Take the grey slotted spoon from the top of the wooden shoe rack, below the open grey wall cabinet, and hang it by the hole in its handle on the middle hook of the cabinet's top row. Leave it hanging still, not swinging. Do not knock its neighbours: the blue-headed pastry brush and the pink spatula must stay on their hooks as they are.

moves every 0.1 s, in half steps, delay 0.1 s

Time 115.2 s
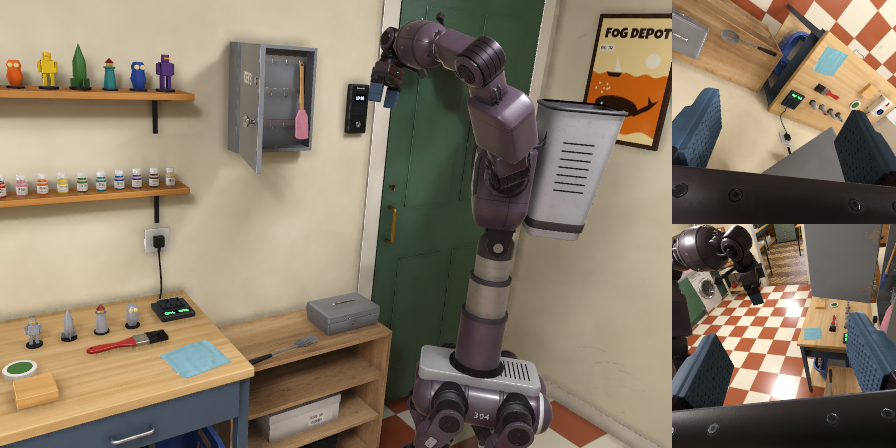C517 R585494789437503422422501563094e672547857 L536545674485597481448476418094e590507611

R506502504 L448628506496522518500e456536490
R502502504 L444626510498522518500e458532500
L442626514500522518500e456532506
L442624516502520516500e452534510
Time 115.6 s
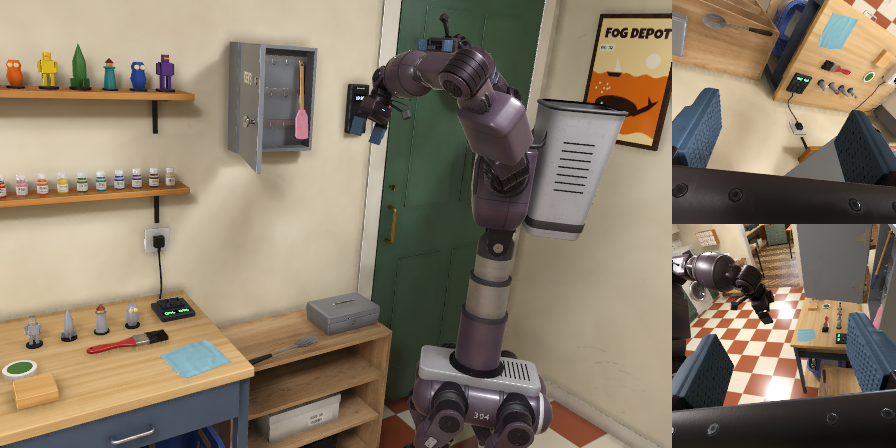C517 R586495789435503424424500565094e681543852 L526571676470594482439466428094e580514608

L442624516506518514500e446536516
L440624520508516512500e442540520
L440624524510512510500e440544526
L440624524512506508500e438550530
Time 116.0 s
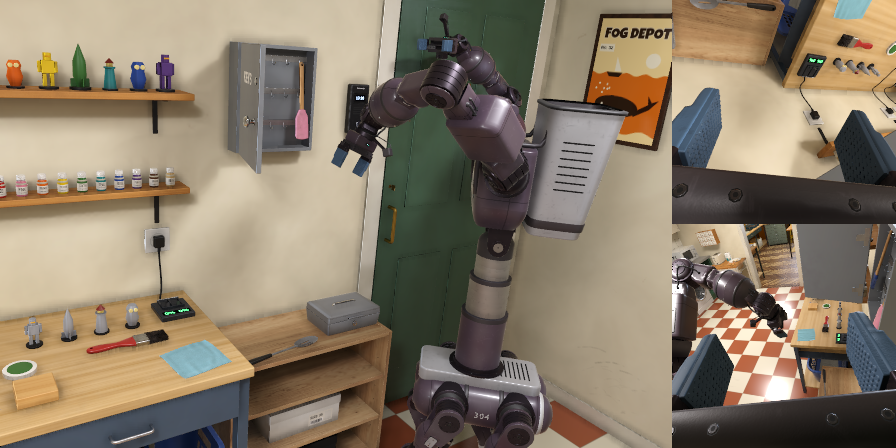C517 R586495789435503424424500565094e681543852 L514596680459591490434463435094e570522612

L440622524514502506500e436556534
L442624522514498504500e436560536
L442624524514494504500
L442624524514488502500
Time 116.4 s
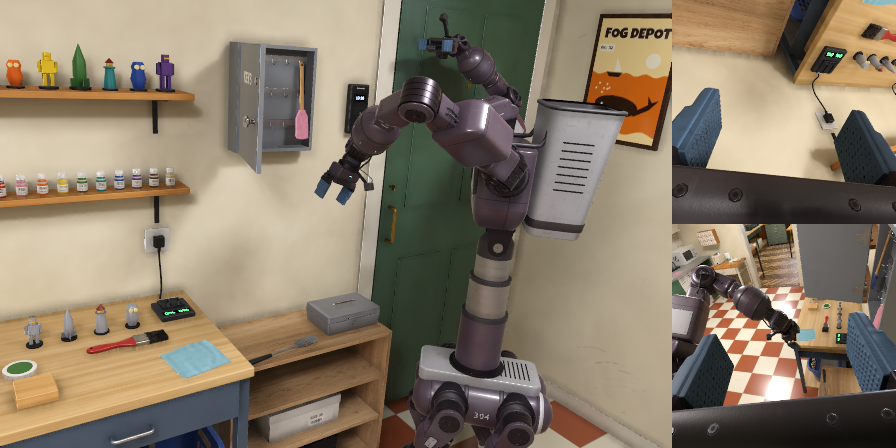C517 R586495789435503424424500565094e681544852 L503622684456590498434467432094e557533619

L440624526514482502500
L440622526514474500500
L440622528516466500500
L440620530518456500500e454600562
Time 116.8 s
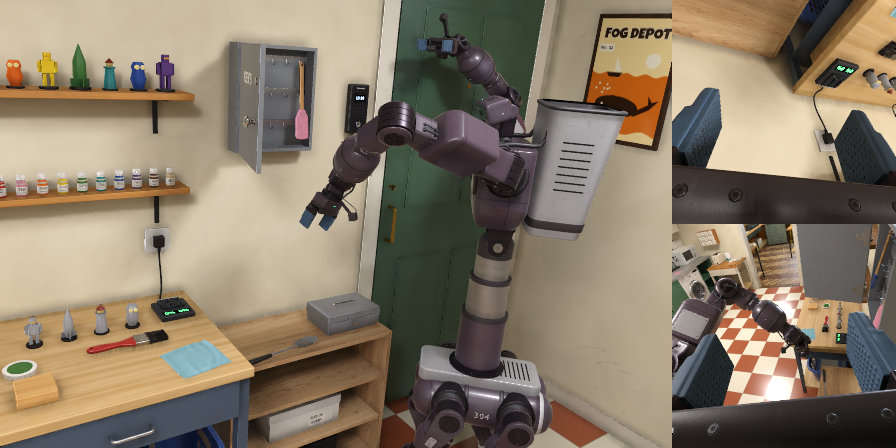C517 R586495789435503424424500565094e681544852 L491647690456590501444474421094e544550628

L442616530518446500500e462600564
L444604530518438498500e470600564
L454590526518434496500e480594560
L464574520516432494500e486582556
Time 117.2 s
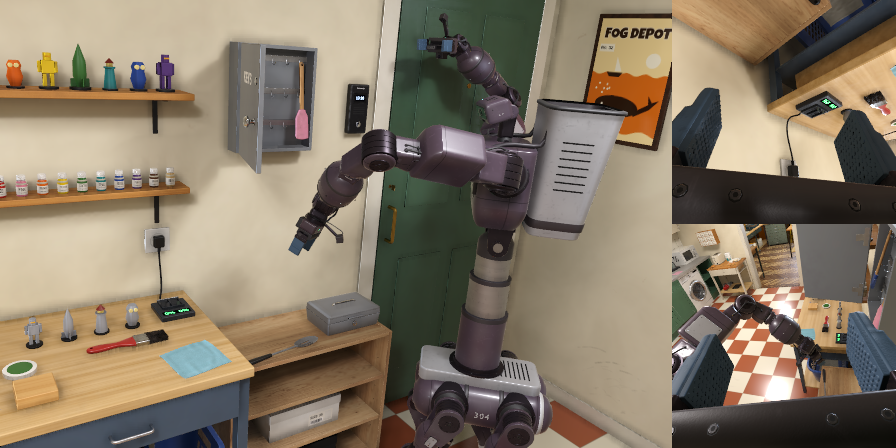C517 R586495789435503424424500565094e681544852 L480669696458591496477485404094e536570640

L474560516514432492500
L482550514514432490500
L492542510514432488500
L500536508512434484500
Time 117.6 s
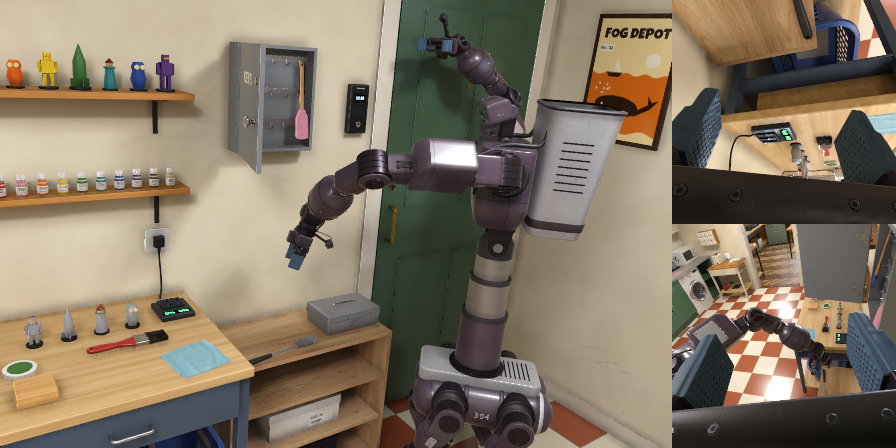C517 R586495789435503424424500565094e681544852 L476682699468594488523496403094e535586650

L504530508510440482500
L508524508508448484500
L506516506506462488500
L506512502504474492500
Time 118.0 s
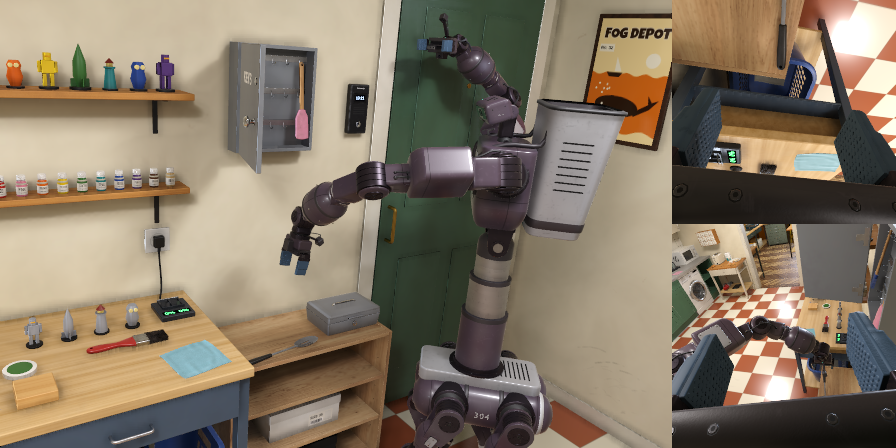C517 R586495789435503424424500565094e681544852 L477688700485598485559497420094e535595655

L502506502504484496500
L502502500502494498500
hold
L500500500
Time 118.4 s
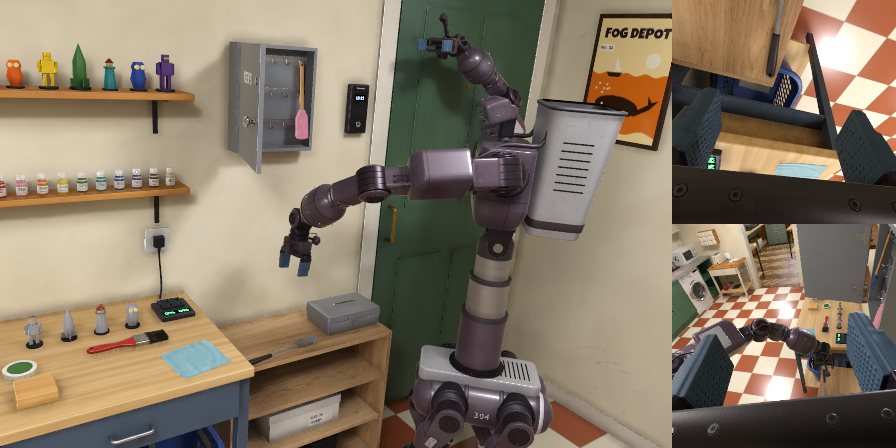C517 R586495789435503424424500565094e681544852 L477689700489598486567497425094e536598656

hold
R500502500
R500508500e500508500 L500508500e500508500
R500520500e498520502 L500522500e500524498
R498534500e498534502 L502538500e498542494
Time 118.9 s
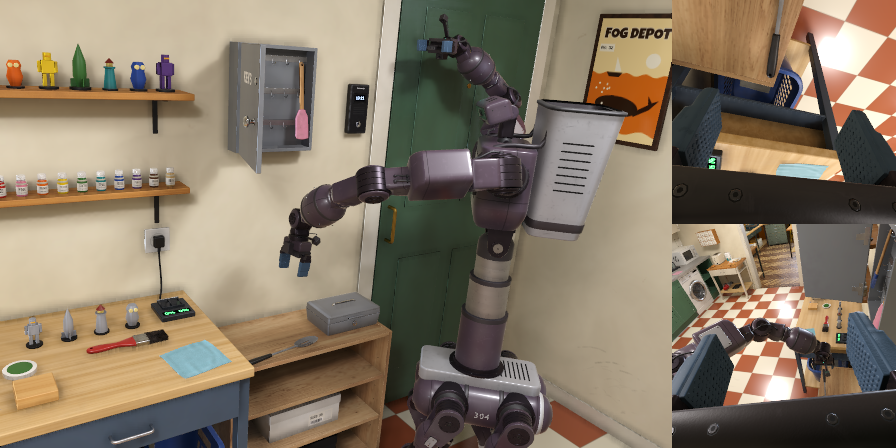C517 R586496789435503424424500565094e681544852 L477690700489598486566497425094e536598657

R494546502e500542500 L500550500e496552494
R494554502e504546498 L500556498500500498500e494558494
R496552500e502546498 L500552500e492554492
R496550500e500544498 L500550500e490550492
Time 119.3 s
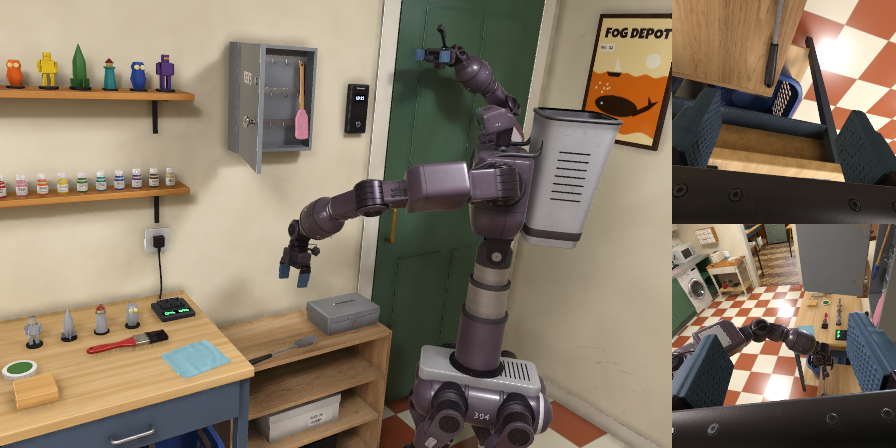C517 R585506790435503424424500565094e681552852 L477700700491599486566496425094e535608656

R496544500500500498500e496542498 L502546500e488544490
R496540502e496540496 L500542500e486542488
R496540502e496542496 L500542500e484542488
R496542500e496542496 L502544500498500498500e482542488
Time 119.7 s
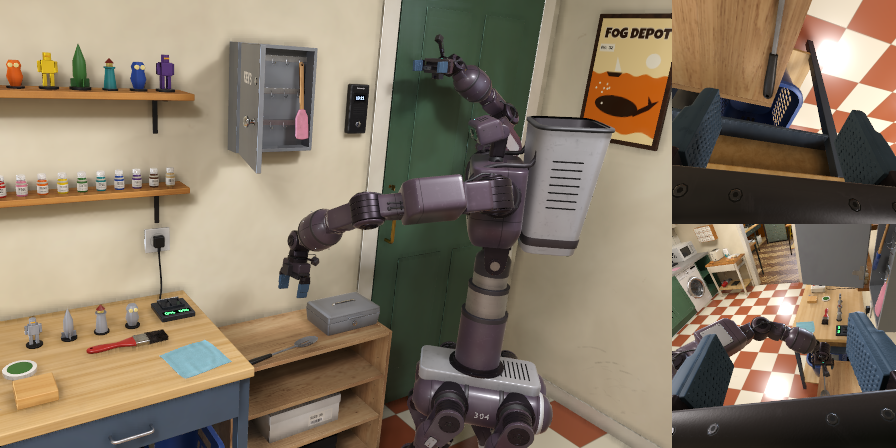C517 R584515790435504424424501565094e681560852 L478709700490599486566496425094e533618653

R496542500e496544496 L502546498e480544486
R496542500e496546496 L500544500e478542484
R498544500e496548496 L500548500e476544482
R498546500e496552496 L500546500e474544480
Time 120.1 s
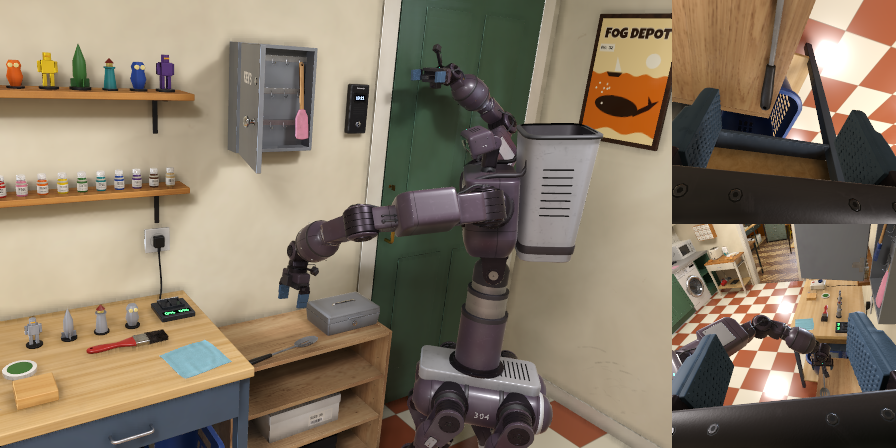C517 R584524790435504424424501565094e680569851 L478719700491598485566495425094e529627651

R500544500e494554496 L500544500e474546478
R502542498e494554496 L498538500e472544476
R508536498e494556496 L498532500e472542474
R512526498e490554496 L498520500502500502500e470536470
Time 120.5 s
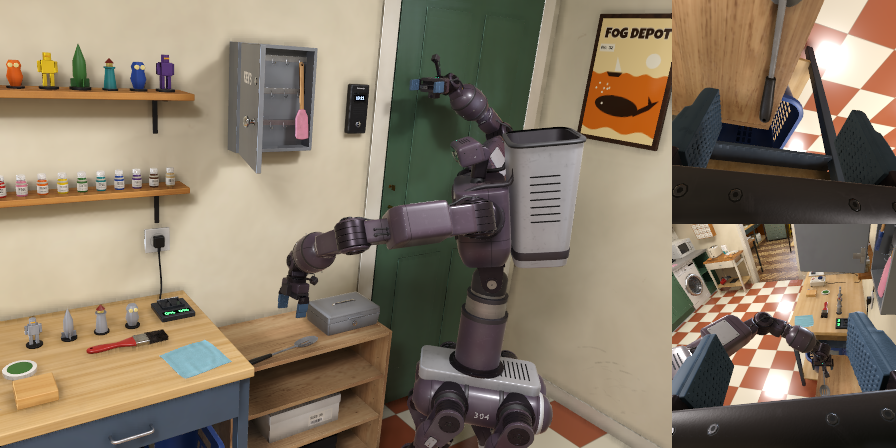C517 R584533790435504424424501565094e680580850 L478728700491599485566495425094e524636647

R514514498500500502500e492540498 L496506500e480524474
R512502496e498520500 L496494500500500502500e492510486
L498492502500500502500
hold
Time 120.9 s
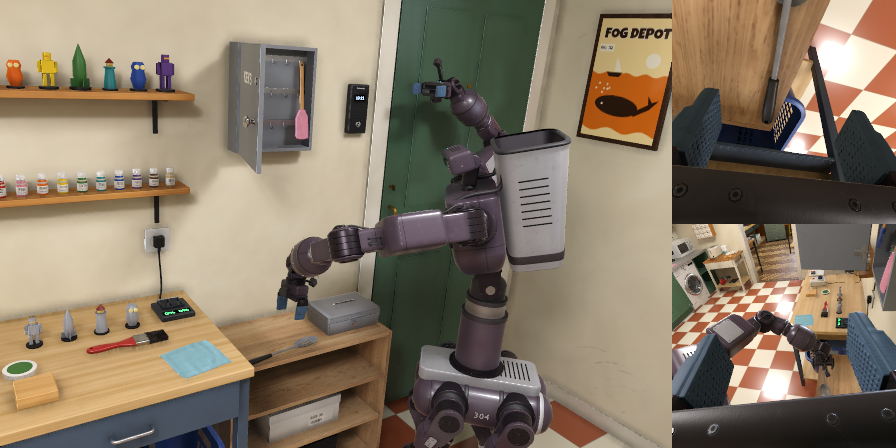C517 R586535789434503425424500566094e679589849 L477728700489598486566496425094e519641641

hold
hold
L496514496498500502460
L492524494496500504460
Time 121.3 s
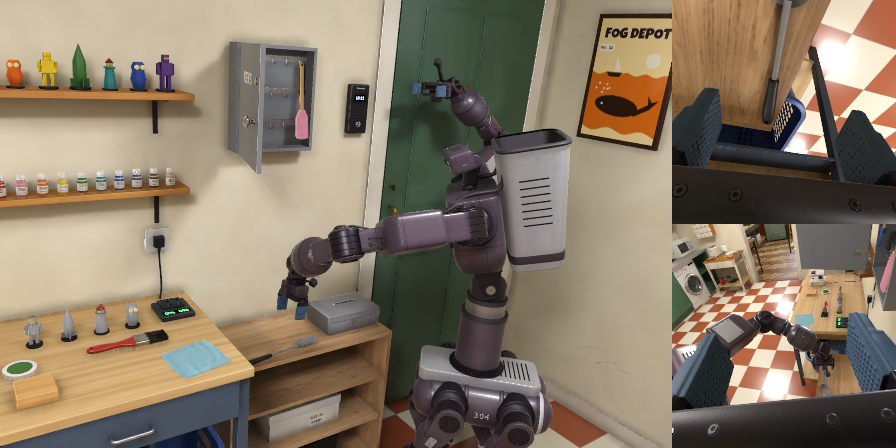C517 R586535789435503424424500565094e679588850 L477729700489598486566496425094e520641642

L486550488492500508460
R496502502500500500500 L478568486490500512500
L472580482488500514464
L472582480488502516500
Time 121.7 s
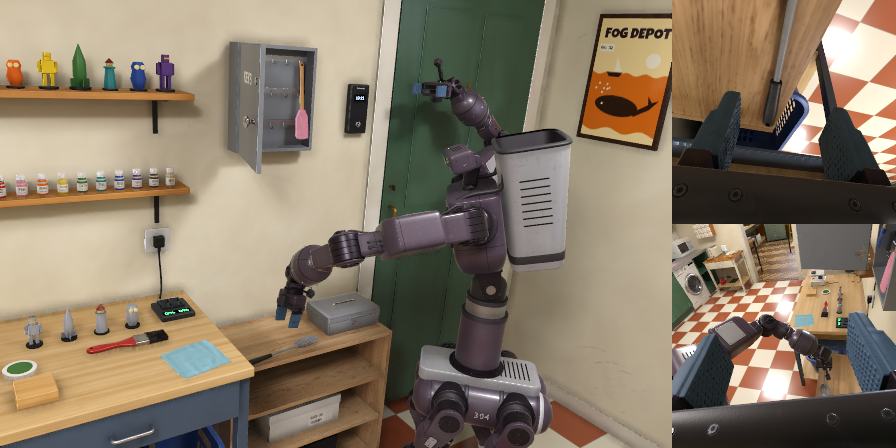C517 R586535789435503424424500565094e679588850 L474739698483597480567496425058e520646645

R500500500 L472580480488502516500
L474576482488500514500
L480558488490500510500
L488538492494502508500
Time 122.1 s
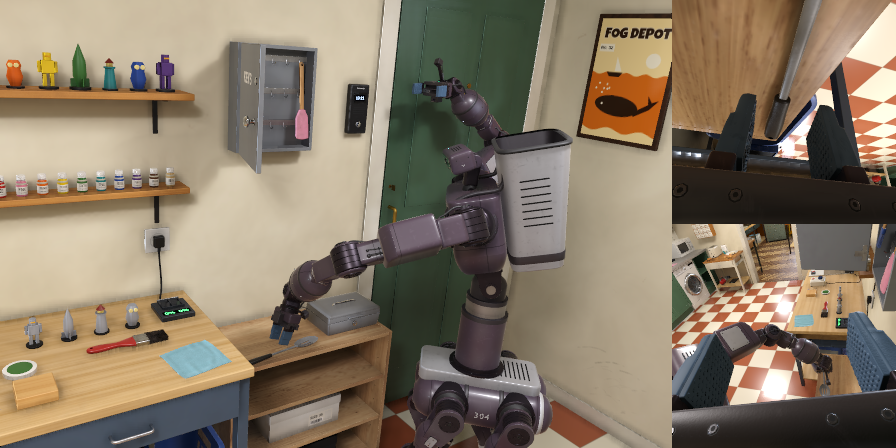C517 R586535789435503424424500566094e679588850 L468755694474592472567496426044e522657653

L494516496
hold
hold
hold
L500506500500500500496
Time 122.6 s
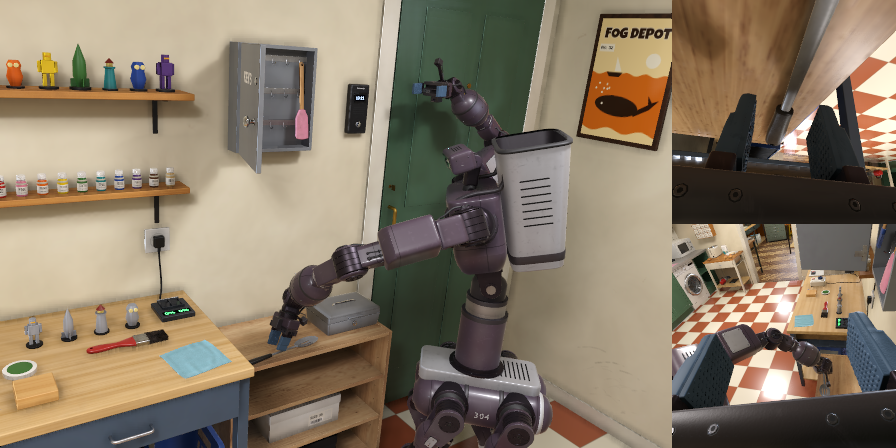C517 R586535789435503424424500566094e679588850 L467758693471591471566497425044e524661656

L502512500500500500488
L504522500
L506526500500500500484
L506524498
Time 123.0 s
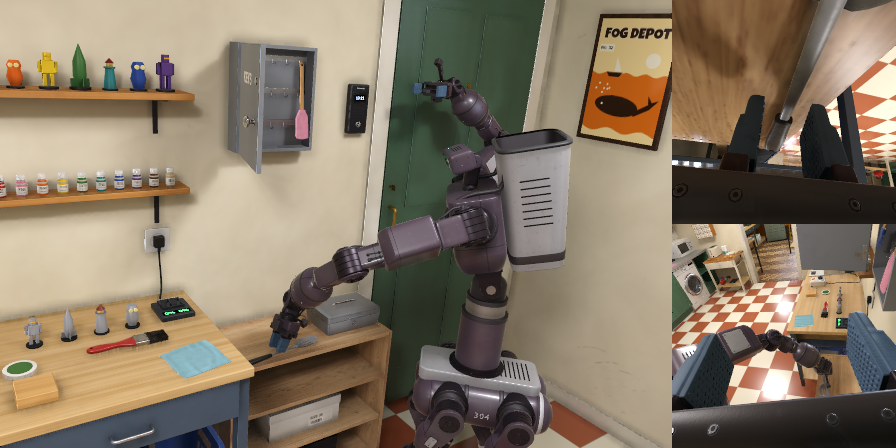C517 R586535789435503424424500565094e679588850 L467761693471591471566497425028e524662657

L504516498
L502508500
hold
L500502500500500500472
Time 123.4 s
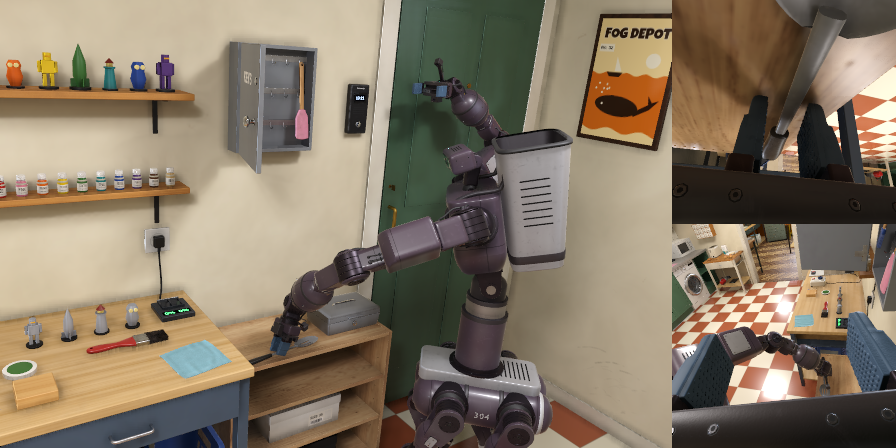C517 R586535789435503424424500565094e679588850 L468764693471591471566497425028e525665658

hold
hold
hold
L500500500
L500490500
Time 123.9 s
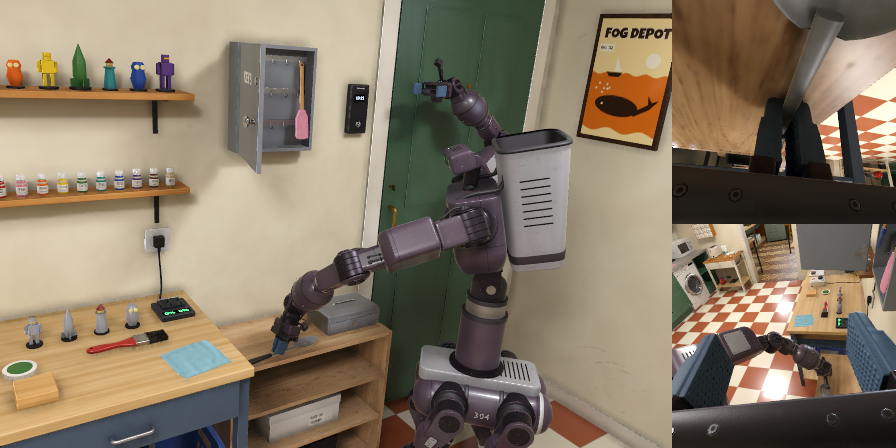C517 R586535789435503424424500565094e679588850 L468764693471591471566497425008e526665659

L500476500
L498452500
L500432502
L504414502500502500500
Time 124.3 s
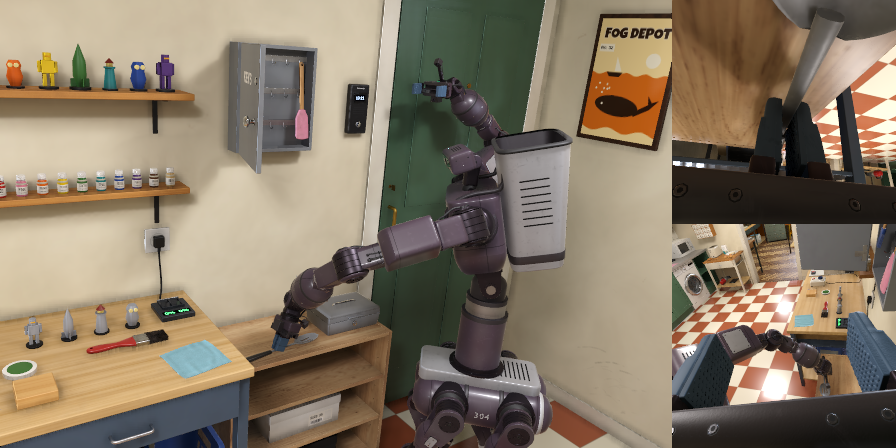C517 R586535789435503424424500565094e679588850 L468759693471591471566497425008e524661656

L508406500498506498500
L512402500498508498500
L514404502500508498500
L516412502500508500500
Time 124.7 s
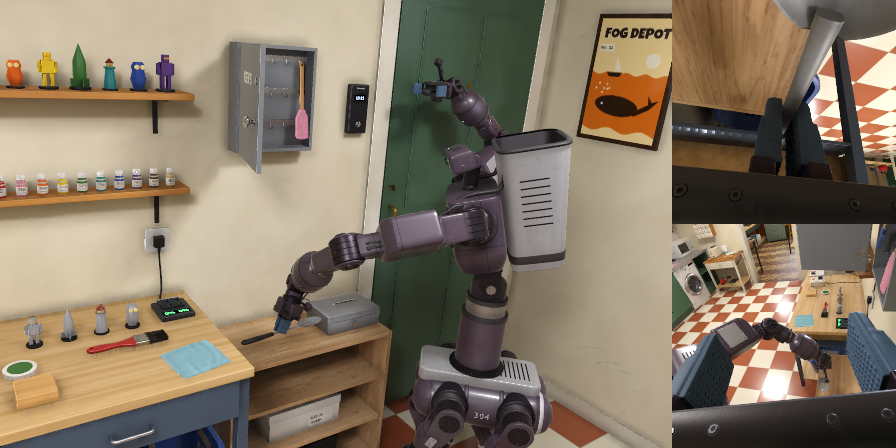C517 R586535789435503424424500565094e679588850 L469741694470591471563496423008e520647648

L514422500500508500500
L510442500500506500500
L506462500
L502484500
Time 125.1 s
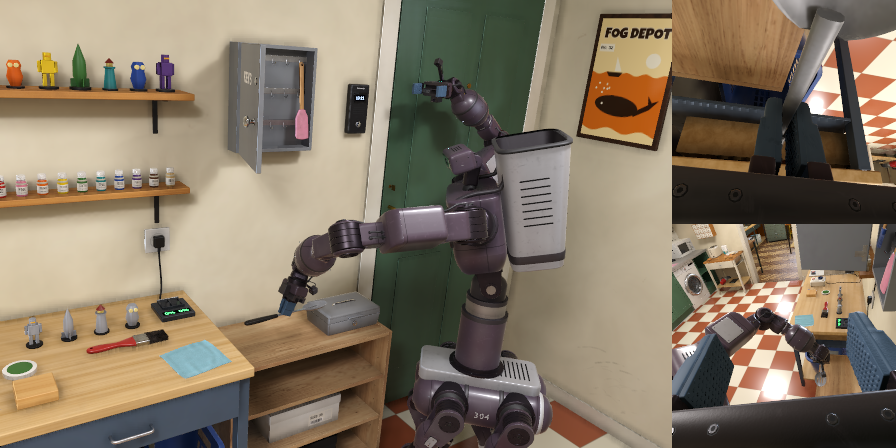C517 R586535789435503424424500565094e679588850 L472726694469591473559497420008e519636641

L500494500
hold
L500500500500502500500
hold
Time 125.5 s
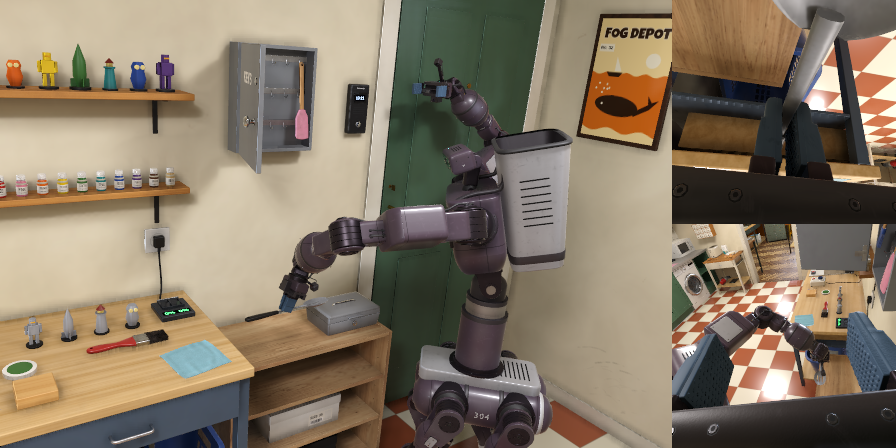C517 R586535789435503424424500565094e679588850 L473723694469591473559496419008e519635641

hold
R502496500 L500496500
R506488498500500502500e502490504 L498482502e506486504
R512474498e504478506 L498466502500500502500e516474504
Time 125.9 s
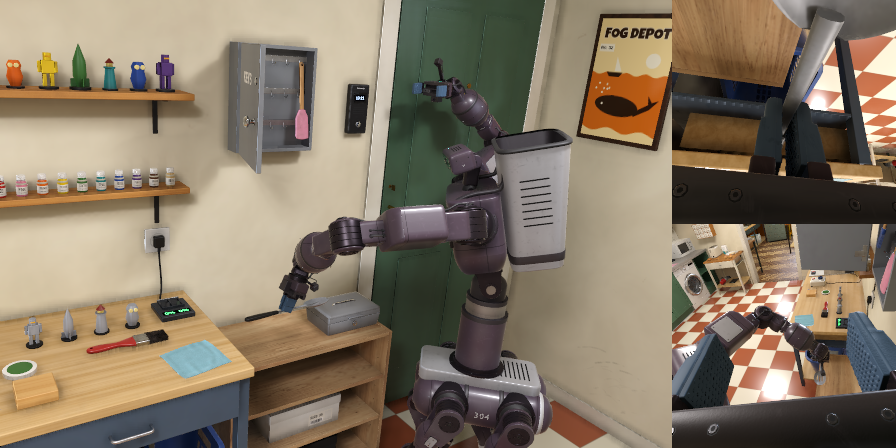C517 R587534789435503424424500566094e679588850 L472722694469591473558496419008e519634640

R514462498500500502500e506462508 L498452502e526464506
R510454498500500502500e504452508 L502448500500500502500e530462508
R502446498e498446510 L498442500e530454508
R498444500e494446510 L500446500e528454508
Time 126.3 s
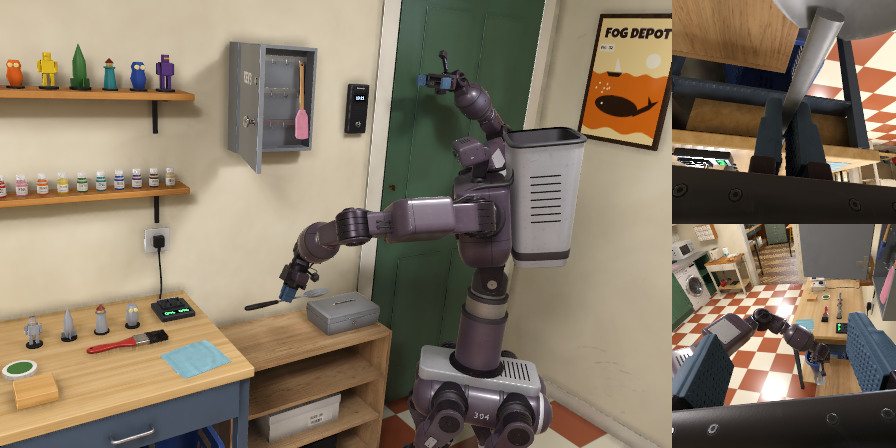C517 R589526789435502424424498565094e680582851 L472712694467591473559497419008e523628641

R500450502e496448508 L502452500e526458510
R498454502e498450508 L502454502e524460512
R496456502e496450506 L500456502e522460512
R496458500e496452506 L500460500e520462512
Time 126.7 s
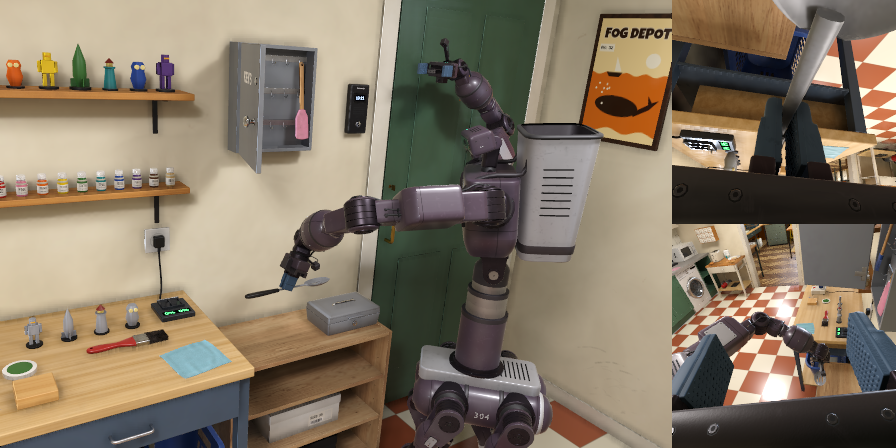C517 R589515789435502424424498565094e679571853 L472701694467591474558497419008e529619643

R496458500e496454506 L502462500e518464510
R496460500e496454506 L502462500e518464510
R496456502500500498500e494452506 L500458500e516460510
R494456502e494452504 L500458498500500498500e514460510
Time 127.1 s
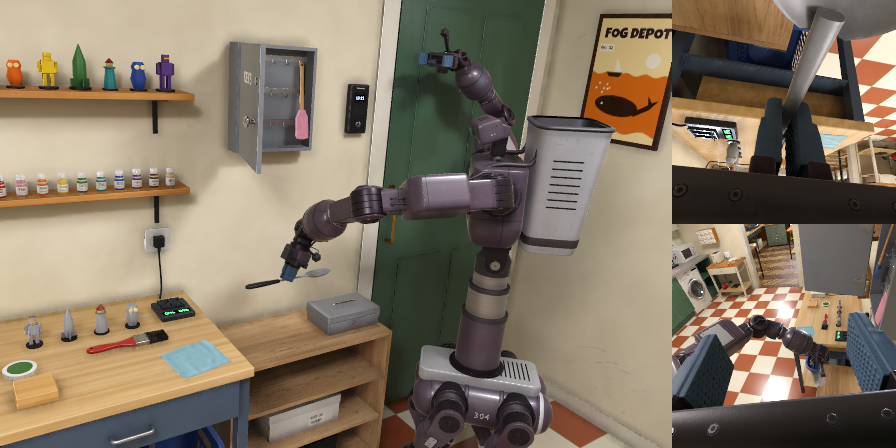C517 R588507789435502424424499565094e678562854 L472693694468591474559497419008e532611646

R494456502e494454504 L500458500e512460510
R494460500e498454502 L502464500e510462508
R496458502e498454502 L500462500e508462506
R496456500e496454502 L502458500e506460506
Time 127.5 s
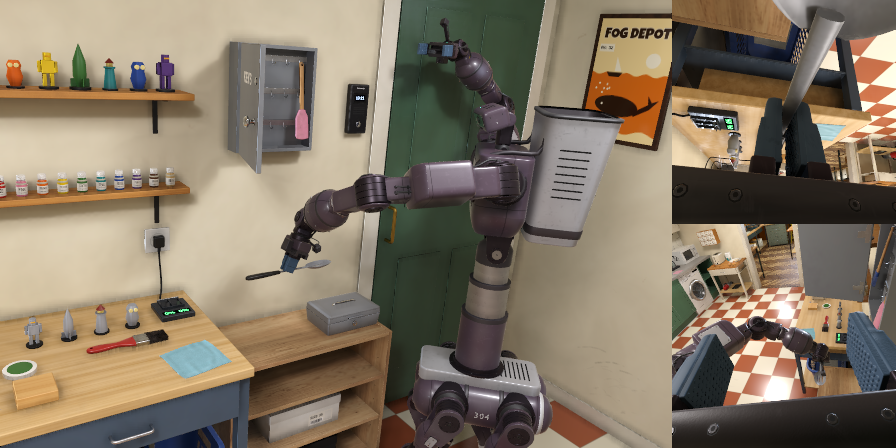C517 R587499789435503424424499565094e677553855 L472686694468591474558497419008e535603648

R496456500500500498500e498452502 L502456500e504458504
R496458500e502450498 L502458500500500498500e502458504
R498462502e510450494 L500464500e500462504
R498470502e518456492 L500472500e500468504
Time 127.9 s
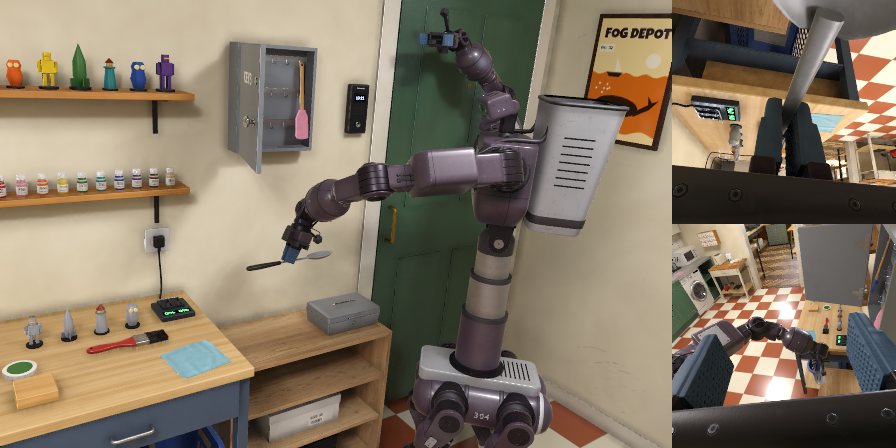C517 R586489789435503424424500565094e677543855 L473677694469591473558496419008e536595648

R500482500e514472494 L500482500
hold
hold
hold
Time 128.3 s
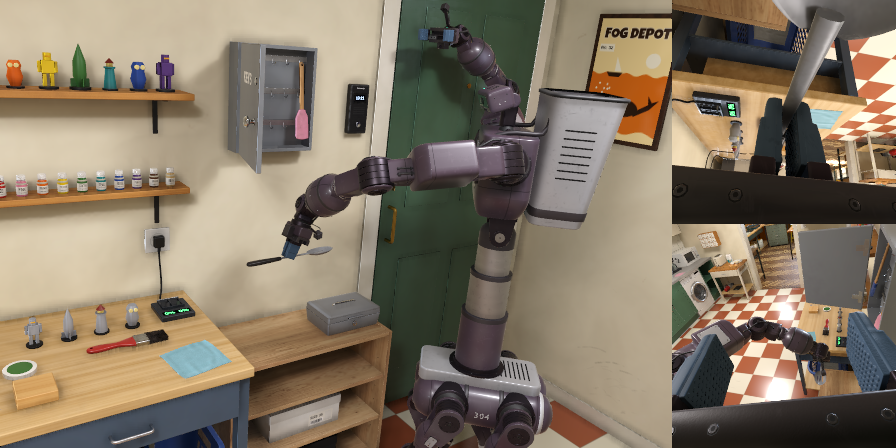C517 R586486789435503424424500565094e679537854 L473674694469591473558496419008e536590649

hold
hold
L500494500502504504500
L502486502504512506500
L504474504508522512500
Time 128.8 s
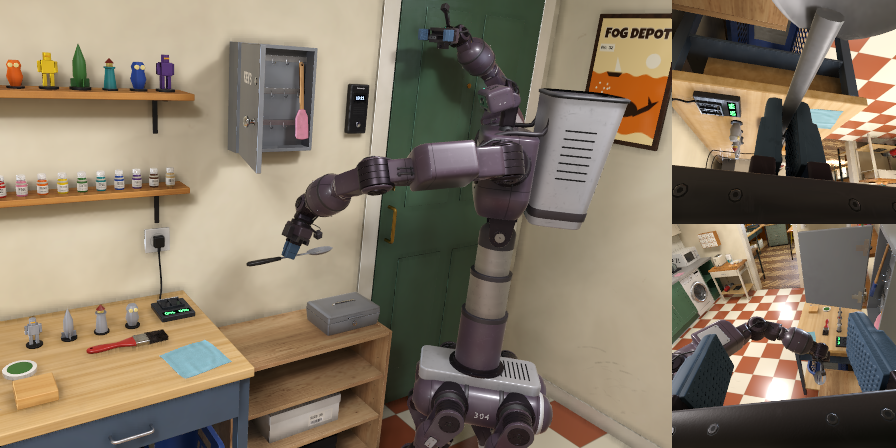C517 R586486789435503424424500565094e679537854 L473674694468591474558497418008e536590648

L506462506512530516500
L506448508514536520500
L504432512516542524500
L504418516516546528500
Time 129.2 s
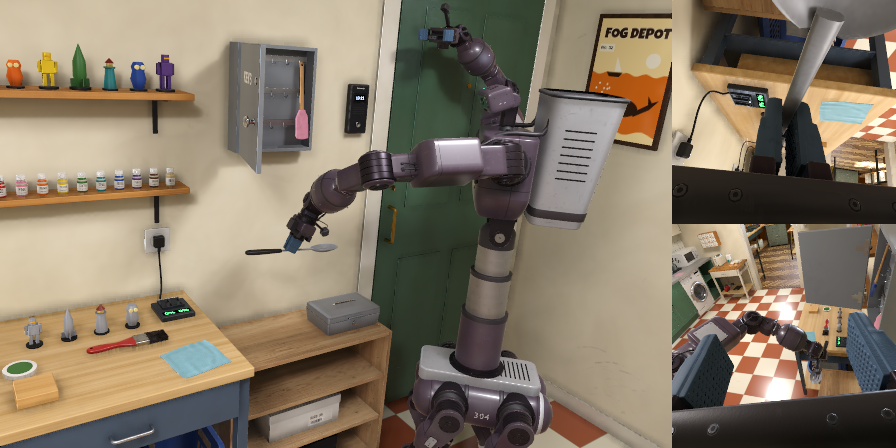C517 R586486789435503424424500565094e679537854 L473667695455588488541508409008e536583639

L504410518514546530500
L502398522512546530500
L500390524512546530500
L498380526512546532500
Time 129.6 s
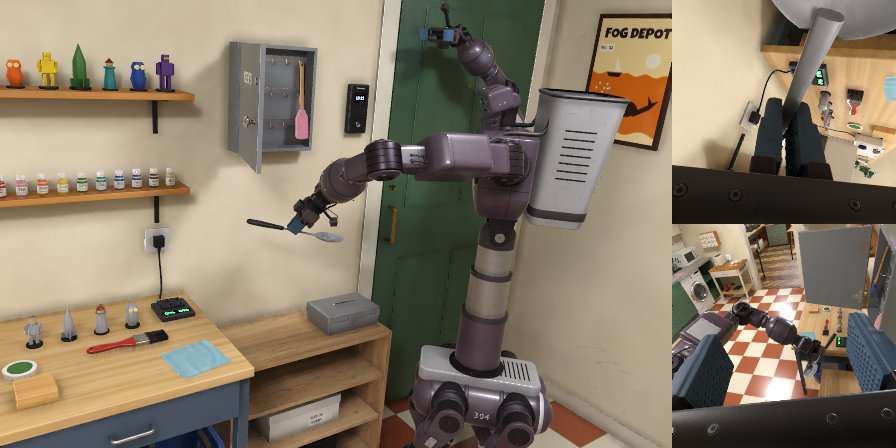C517 R586486789435503424424500565094e679537854 L474649699438577514506522403008e539573625

L498372528512544532500
L496364530512544532500
L494360532512542534500e522446468
L494360534510540534500
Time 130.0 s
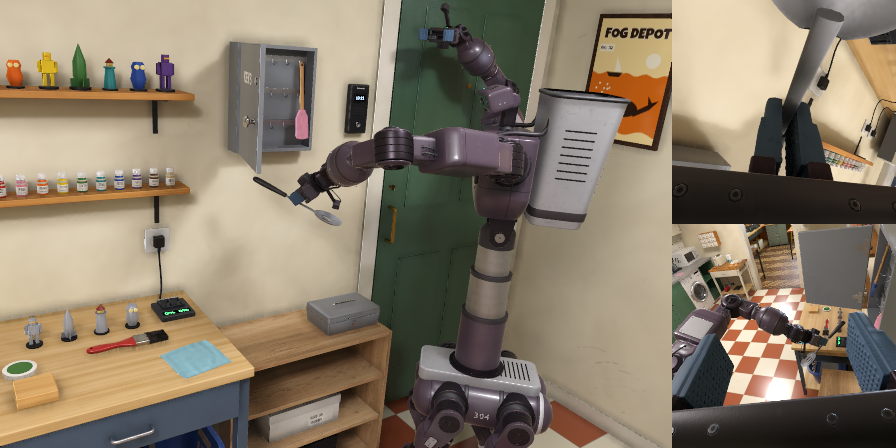C517 R586486789435503424424500565094e679537854 L474623704431560540470527408008e544563615

L494360534510538532500
L492360534512536532500
L490360534512534532500
L490360534512532532500
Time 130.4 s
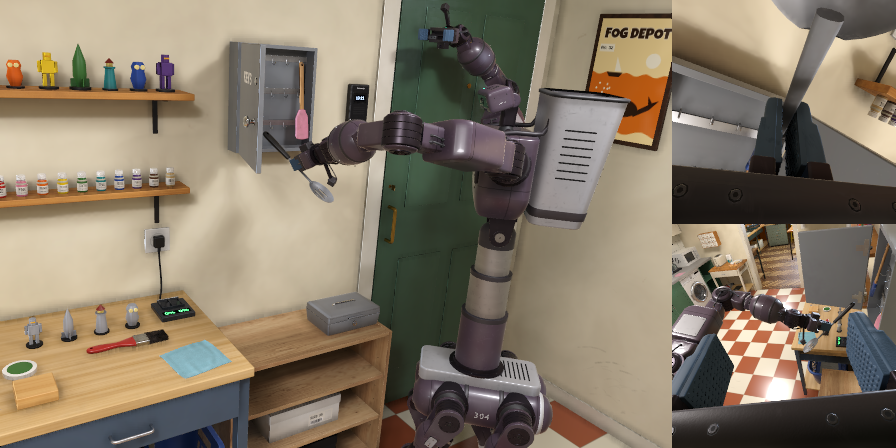C517 R586486789435503424424500565094e679537854 L473595711433541563441523422008e547553612

L492360534512530530500
L492366532514528530500
L490374530514526528500
L488392530512522524500
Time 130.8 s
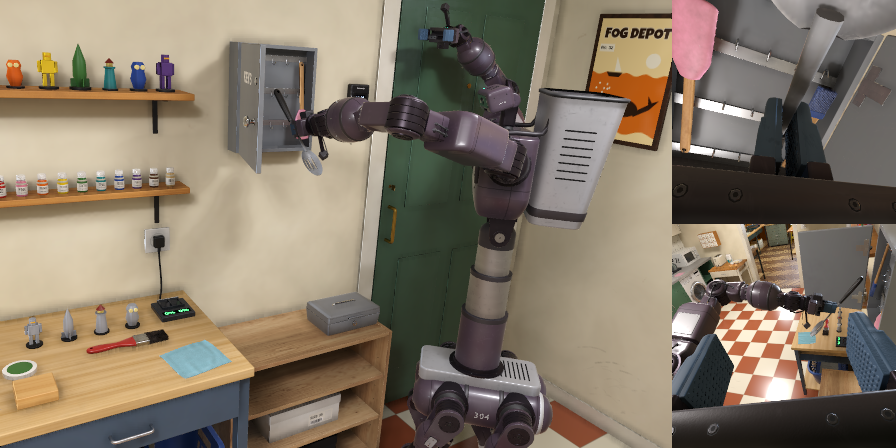C517 R586486789435503424424500565094e679537854 L471566718442521579422514439008e549543614

L486408532508518520500
L482442540506512514500
L474468544
L474490540
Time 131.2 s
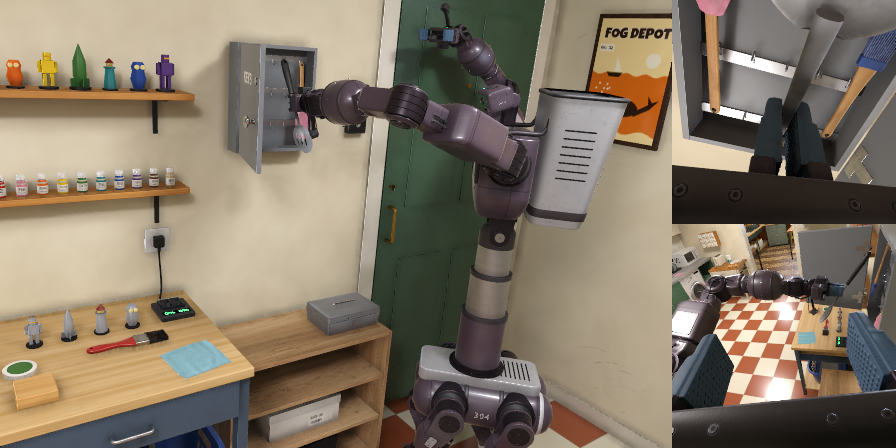C517 R586486789435503424424500565094e679537854 L469548725451508587413505451008e548537621

L478496528
L490500516
hold
L500500500
